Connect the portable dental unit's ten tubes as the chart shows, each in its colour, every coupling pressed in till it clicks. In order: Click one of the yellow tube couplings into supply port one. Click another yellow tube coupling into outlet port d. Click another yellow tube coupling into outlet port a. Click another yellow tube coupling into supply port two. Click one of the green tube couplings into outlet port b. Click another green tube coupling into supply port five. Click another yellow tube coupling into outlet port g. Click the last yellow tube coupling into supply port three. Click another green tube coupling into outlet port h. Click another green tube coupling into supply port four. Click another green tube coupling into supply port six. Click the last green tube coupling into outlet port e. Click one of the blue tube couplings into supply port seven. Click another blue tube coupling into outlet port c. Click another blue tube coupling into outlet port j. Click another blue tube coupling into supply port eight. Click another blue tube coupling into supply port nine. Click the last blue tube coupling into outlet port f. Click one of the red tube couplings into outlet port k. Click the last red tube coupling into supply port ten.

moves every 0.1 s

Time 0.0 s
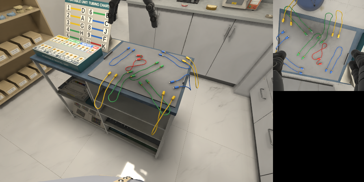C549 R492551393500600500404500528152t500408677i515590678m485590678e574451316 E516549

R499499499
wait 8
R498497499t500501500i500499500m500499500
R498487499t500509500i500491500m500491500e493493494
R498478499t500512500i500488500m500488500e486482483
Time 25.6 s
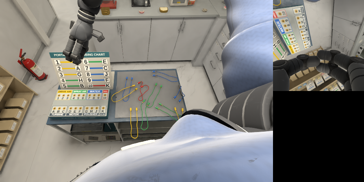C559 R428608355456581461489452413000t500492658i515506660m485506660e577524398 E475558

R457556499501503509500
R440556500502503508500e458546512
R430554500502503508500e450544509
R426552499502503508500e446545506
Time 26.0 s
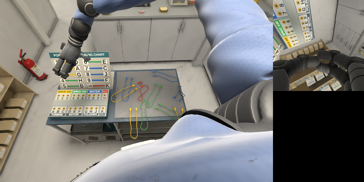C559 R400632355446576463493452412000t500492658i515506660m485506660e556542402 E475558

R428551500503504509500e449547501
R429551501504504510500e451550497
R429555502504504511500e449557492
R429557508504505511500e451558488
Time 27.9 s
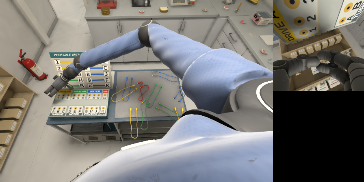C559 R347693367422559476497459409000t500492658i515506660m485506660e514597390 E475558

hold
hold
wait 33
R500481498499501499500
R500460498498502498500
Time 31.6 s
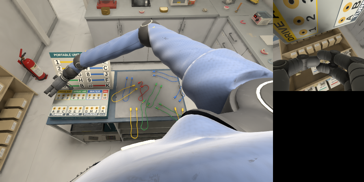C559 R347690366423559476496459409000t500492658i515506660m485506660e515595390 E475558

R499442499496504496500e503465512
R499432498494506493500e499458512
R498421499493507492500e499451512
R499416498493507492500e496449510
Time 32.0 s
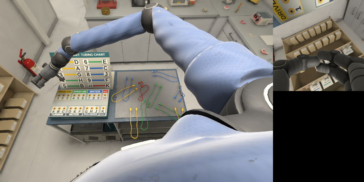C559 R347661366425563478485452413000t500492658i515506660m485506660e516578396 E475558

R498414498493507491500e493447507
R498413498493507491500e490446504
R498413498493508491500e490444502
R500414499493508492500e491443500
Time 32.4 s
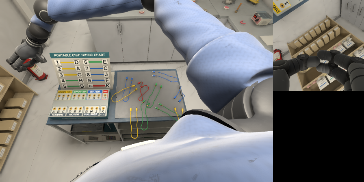C559 R347623367431569480469446422000t500492658i515506660m485506660e514553398 E475558

R509416499493508492500e499445499
R521418500493508491500e508445499
R545440502493509491500e527461502
R564457505494509492500e548474506
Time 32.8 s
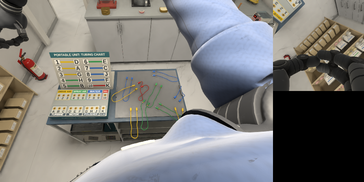C559 R358591368437575482452444433000t500492658i515506660m485506660e521532399 E475558

R577479506494509492500e560487507
R582494507493509491500e563495505
R582501506493509491500e566498502
R581503505494509492500e568499498
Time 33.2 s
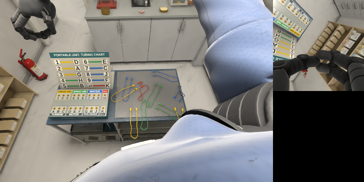C559 R393586371442580484437444446000t500492658i515506660m485506660e549528401 E475558

R582504505494509491500e570500495
R583503505494509491500e570501491
R583503506495510491500e570501487
R583503506495510491500e570502483
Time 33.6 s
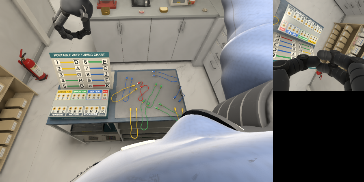C559 R430589375449585486424448461000t500492658i515506660m485506660e581528397 E475558

R583503506495510491500e570501478
R582503506495510492500e569502473
R582503506495510492500e567503469
R583502506495510491500
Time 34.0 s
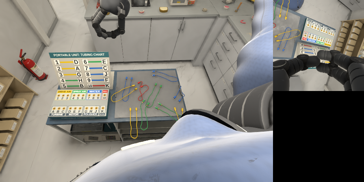C559 R467590379456589488414454478000t500492658i515506660m485506660e611529385 E475558

R583503506496511491500
R582503506496511492500
R582506506496511492500e557510457
R579511505497511492500e551509456
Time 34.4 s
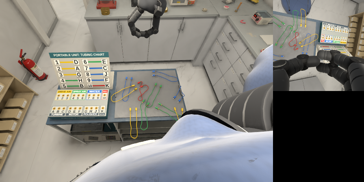C559 R503592383463592490407462495000t500492658i515506660m485506660e638533368 E475558

R566516503497509493500
R553520501498507493500e531510469
R547523501498507494500e528504468
R550533501498509494500e530508464
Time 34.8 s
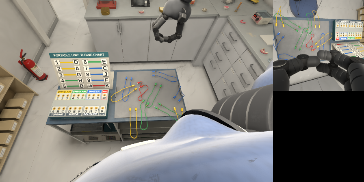C559 R529601385469595491405470508000t500492658i515506660m485506660e654537352 E475558

R557547500499511493500e530517461
R551560498499512493500e525522466
R539570498499512493500e516521477
R513575498499512493500e500512500
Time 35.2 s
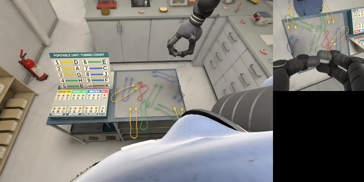C559 R551627386477597493406479526000t500492658i515506660m485506660e664545340 E475558

R486576498500512493500e482503524
R467569498500511493500e470499542
R457559498501511494500e459500550
R454552497501510495500
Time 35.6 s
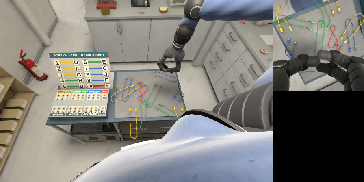C559 R540658386486599495410489542000t500492658i515506660m485506660e650544357 E475558

R455548496501510496500
R455546496502510496500
R453545496502509497500e443515544
R451544496501509497500
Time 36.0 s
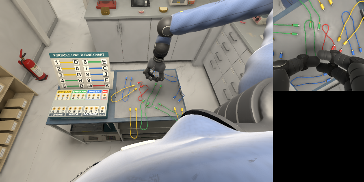C559 R521680385492600497416495555000t500492658i515506660m485506660e625549379 E475558

R449542496501510496500
R448541495502510496500
R449539495502509497500e435527526
R455534495502507498500e445523519
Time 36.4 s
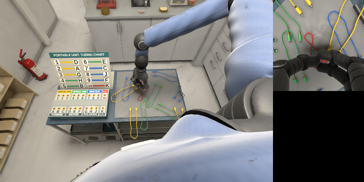C559 R500698384499600499425500566000t500492658i515506660m485506660e595560394 E475558

R464526495501505499500
R480513496
R493503497
R499499498501500501500
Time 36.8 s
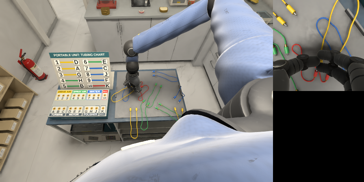C559 R491706383500600499428500570000t500492658i515506660m485506660e583565397 E475558

hold
hold
R499501500
R500504501
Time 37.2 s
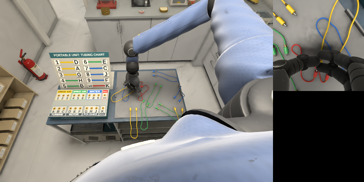C559 R490706383500600500428500570000t500492658i515506660m485506660e583566397 E475558

R502508501
R503510502
R504511503
R504511503
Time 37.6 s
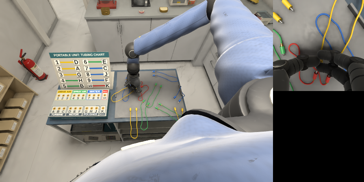C559 R492711384500600500428500570000t500492658i515506660m485506660e583568397 E475558

R503511503
R503511502e501505499
R504509502
R504505503
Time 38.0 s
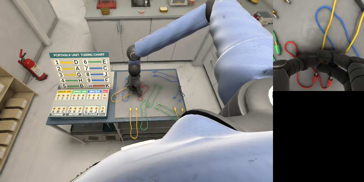C559 R493716386500600500428500570000t500492658i515506660m485506660e584570396 E475558

R503504502t500503498i500496499m500497499
R503503502t500507495i500493496m500493496
R503502502t500510493i500491495m500491495
R502502502t500504497i500497498m500497498
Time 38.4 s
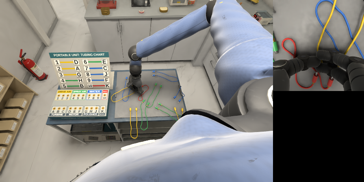C559 R495718388500600500428500570000t500493657i515504659m485504659e585571396 E475558

Rt500501500i500499500m500500499
R501499499t500499501i500501501m500501501
Rt500498501i500502501m500502501
hold
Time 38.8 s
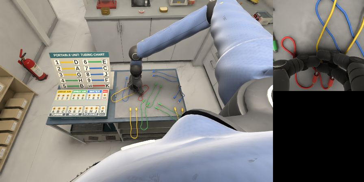C559 R495719388500600500428500570000t500492658i515505660m485505660e585572395 E475558

hold
Rt500498500i500502500m500503500
Rt500491501i500510500m500510500
Rt500484501i500515500m500515500
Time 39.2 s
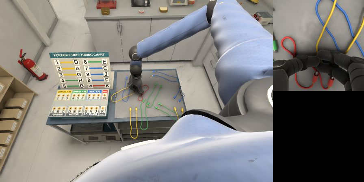C559 R495719388500600500428500570000t500489658i515508660m485508660e585572395 E475558

Rt500483501i500518500m500517500
Rt500489501m500513501
Rt500495500
Rt500499499m500503500
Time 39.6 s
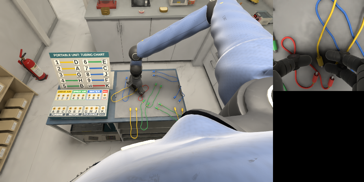C559 R495719388500600500428500570029t500473659i515525660m485525660e585572395 E475558

hold
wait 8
R499497499
R499495499
R500494499
